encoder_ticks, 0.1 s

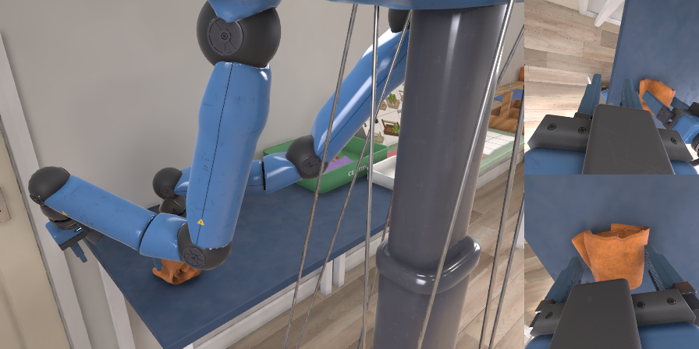R joints -54 30 58 -7 -84 61, 426 208 867, 13 -2 -99, -11 -99 0, 94. L joints 35 8 103 22 -103 -26, 473 395 951, 31 -23 -92, 1 -97 24, 32. Torso joints 766. Base. Camera -395 552 1477, 72 -56 -41, -62 -78 -4
1439,2393,2705,1969,1087,2737,94,2451,2141,3223,2299,876,1754,32,766,0,0,2048

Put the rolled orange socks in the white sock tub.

1441,2405,2636,1970,1150,2742,94,2451,2140,3224,2299,875,1754,32,766,0,0,2048
